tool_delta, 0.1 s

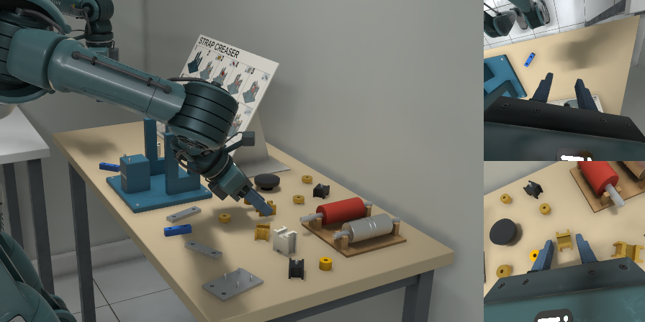R 47 554 1219, 68 71 19, 29 -1 -96, 44. L -341 419 1568, -1 100 -1, -7 0 100, 44. Base. Camera 576, 0 35 94, 100 -1 0

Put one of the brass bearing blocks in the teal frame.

R499500499500500500473 L500500500 B500500500
